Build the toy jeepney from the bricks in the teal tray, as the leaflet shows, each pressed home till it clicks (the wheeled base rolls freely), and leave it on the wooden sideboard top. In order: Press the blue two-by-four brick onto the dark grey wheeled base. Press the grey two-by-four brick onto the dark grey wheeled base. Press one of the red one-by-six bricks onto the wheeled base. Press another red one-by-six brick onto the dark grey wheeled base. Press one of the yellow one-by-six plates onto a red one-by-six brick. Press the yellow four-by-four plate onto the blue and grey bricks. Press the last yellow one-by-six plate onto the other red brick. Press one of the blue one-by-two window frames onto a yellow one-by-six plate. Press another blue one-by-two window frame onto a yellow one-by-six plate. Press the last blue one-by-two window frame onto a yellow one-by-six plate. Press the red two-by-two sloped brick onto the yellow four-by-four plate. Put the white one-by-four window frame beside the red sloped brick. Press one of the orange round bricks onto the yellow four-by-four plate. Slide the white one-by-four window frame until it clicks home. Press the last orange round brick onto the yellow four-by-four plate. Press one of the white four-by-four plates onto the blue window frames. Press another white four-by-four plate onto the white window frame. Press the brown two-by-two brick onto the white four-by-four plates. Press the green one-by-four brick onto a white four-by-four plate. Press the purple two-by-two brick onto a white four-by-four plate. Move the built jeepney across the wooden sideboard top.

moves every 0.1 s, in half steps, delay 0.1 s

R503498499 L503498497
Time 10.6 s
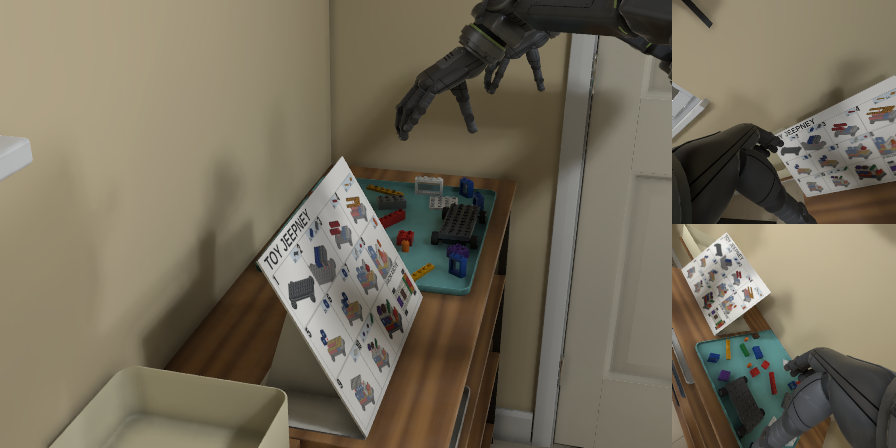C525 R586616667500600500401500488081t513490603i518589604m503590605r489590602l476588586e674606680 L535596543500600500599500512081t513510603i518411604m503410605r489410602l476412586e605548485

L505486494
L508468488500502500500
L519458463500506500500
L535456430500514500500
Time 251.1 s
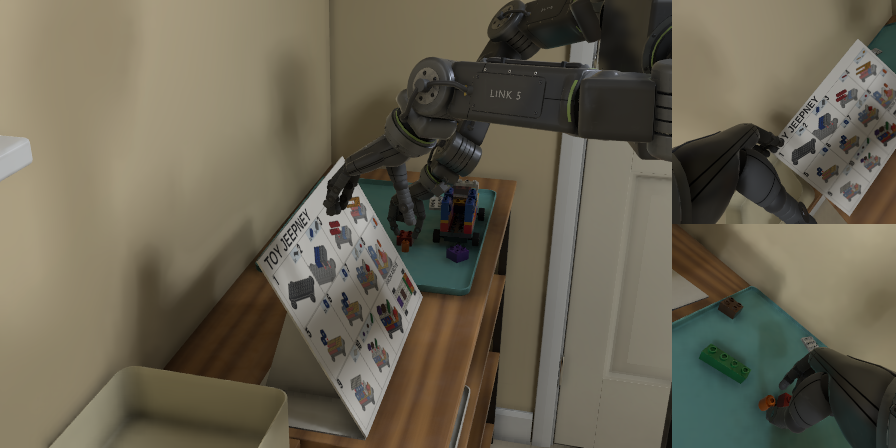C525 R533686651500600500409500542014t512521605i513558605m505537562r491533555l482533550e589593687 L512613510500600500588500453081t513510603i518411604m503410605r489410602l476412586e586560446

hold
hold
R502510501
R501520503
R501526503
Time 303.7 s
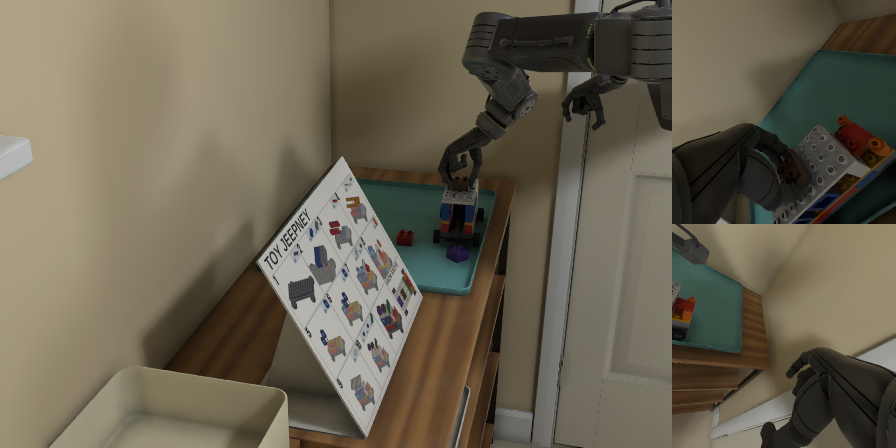C525 R631648707500600500442500581040t513503597i513575598m505537562r492534555l482533550e721602689 L562666670496598481598500481025t513480604i521442605m505442605r491464547l481465543e565583612

hold
hold
hold
L500506496t502482495i498509498m500508498
L500500496t500499500i500500501m500500501
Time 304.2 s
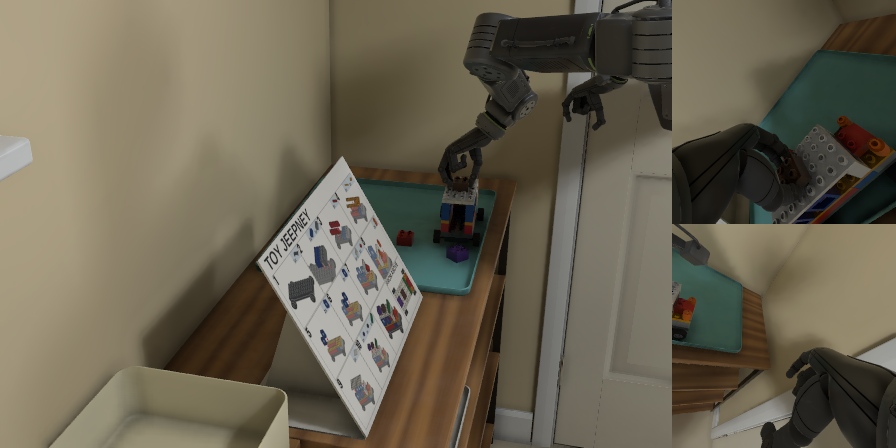C525 R631648707500600500442500581040t513503597i513575598m505537562r492534555l482533550e721602689 L562666670496598481598500481025t512481604i521443605m505442605r491464547l481465543e565584612

L500496496t500501500i500499500m500499500
L502492496t500501500i501498500m500498500
L501478494t500501500i500498500e496476500
L494460489t500502500i500497500m500497500e488456497
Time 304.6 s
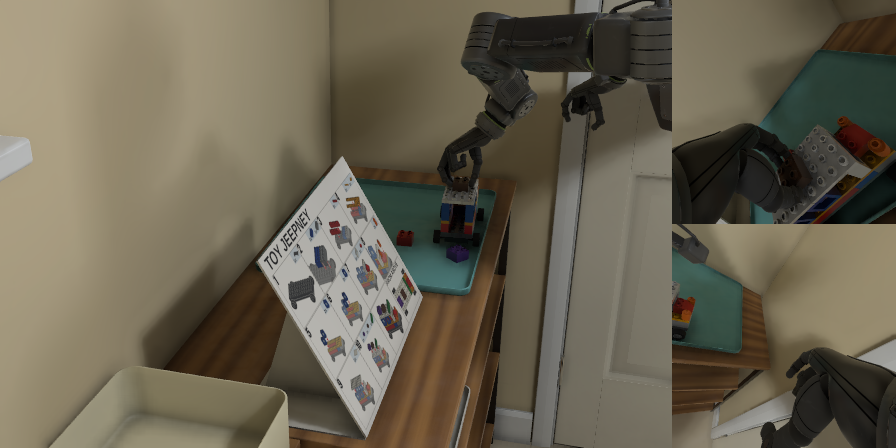C525 R630648707500600500442500581040t513503597i513575598m505537562r492534555l482533550e721602689 L561666670497598480598500481030t512483605i521441605m505440605r491464547l481465543e565583612

L469454466504502500500t500506500i500494500m500494500r500502502l500500501e469428481
L440458439510504498500t500504500i500495500m500496500r500501502l501502504e442424453
L416470415512504497500t500502500r500502505l500501503
L406482403512506497500r500500504
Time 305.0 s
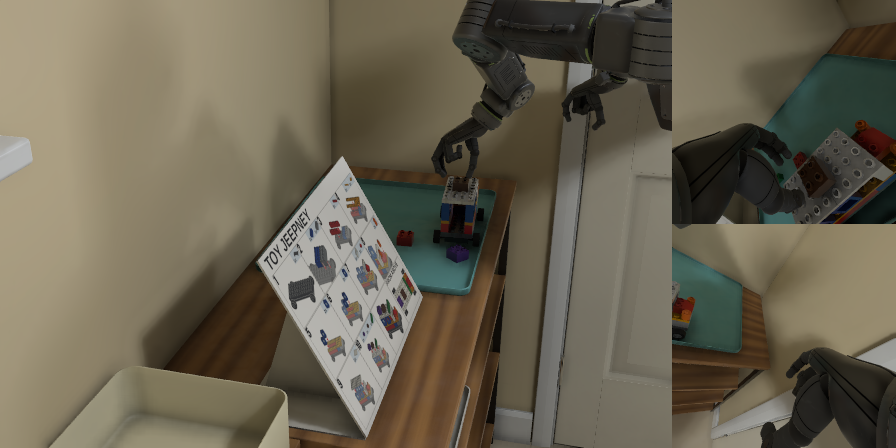C525 R631648707500600500442500581040t513503597i513575598m505537562r492534555l482533550e721602689 L557659665496599483598500480039t512487605i521436606m505435605r491465549l482466545e560573608

L402492402512506497500t501499500m501500500r500500502l501501502
L404502403512506497500i499500500r500500502l501501503
L409518405512506497500e438520377
L414538409512506497500r500500502e450554371
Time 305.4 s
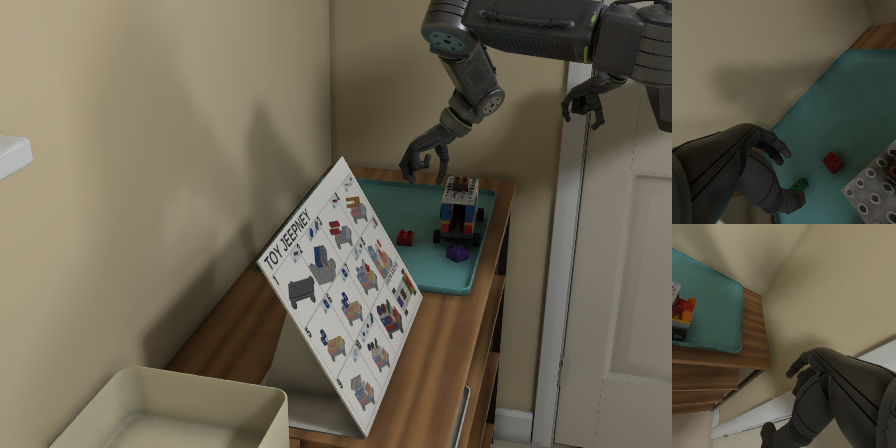C525 R630648707500600500441500581040t513503597i513575598m505537562r492534555l482533550e721602689 L540657649498600492597500476039t513487605i520435606m505435605r491465552l482467548e545567590

L425568423510504498500r500500502l500500501e467588386
L440592439507502499500e488596422
L461606460506502501500e503588464
L480604477e512572497
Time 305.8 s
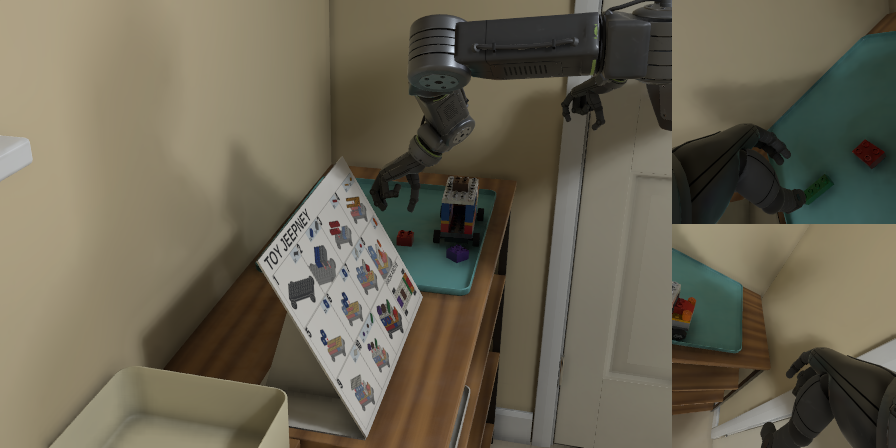C525 R631648707500600500442500581040t513503597i513575598m505537562r492534555l482533550e721602689 L526667636500600498596500473039t513487605i520435606m506435605r492466555l482467550e538579570

L493588490
L501564498
L503536499
hold
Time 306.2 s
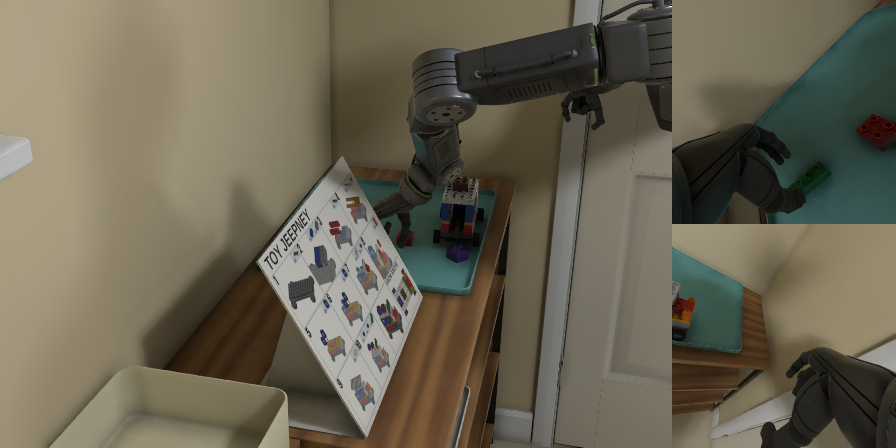C525 R631648707500600500442500581040t513503597i513575598m505537562r492534555l482533550e721602689 L523684633500600499596500472039t513487605i520435606m506435605r492466555l482467550e540590570

hold
hold
L501500498501500498500t500497500i500503500m500503500
Lt500495500i500505500m500505500
